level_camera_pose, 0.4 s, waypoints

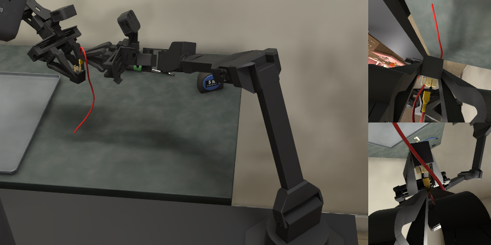R -261 793 1187, -97 4 23, -23 -16 -96, 5. L -282 843 1183, 60 63 -50, 53 16 83, 27. Camera 1054, -2 65 76, 100 3 0
R435698547403504523477484404005 L430711546560563450553516583027

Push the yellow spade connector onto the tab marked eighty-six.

R434700546403504523477484404001 L429711546559563450553516583023
